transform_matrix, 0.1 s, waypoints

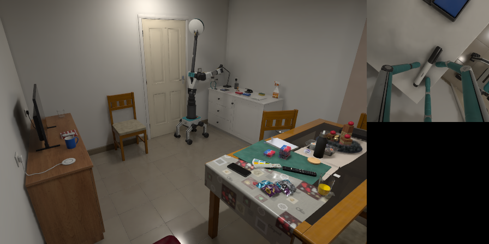R 650 78 816, 22 -3 -98, -98 0 -22, 48, tips 0 -31 200, 27 15 200, -26 15 199. Base. Camera -2319 -2614 1718, 59 72 -37, 77 -64 -1
matrix: -0.009 -0.975 0.220 0.650 -1.000 0.003 -0.027 0.078 0.026 -0.220 -0.975 0.816; gripper: 0.048; thumb: 0.000 -0.031 0.200; index: 0.027 0.015 0.200; middle: -0.026 0.015 0.199
base: 0.000 0.000 0.000

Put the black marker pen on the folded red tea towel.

matrix: -0.010 -0.974 0.227 0.650 -1.000 0.005 -0.026 0.077 0.024 -0.227 -0.974 0.814; gripper: 0.039; thumb: 0.000 -0.026 0.200; index: 0.022 0.013 0.200; middle: -0.022 0.013 0.200
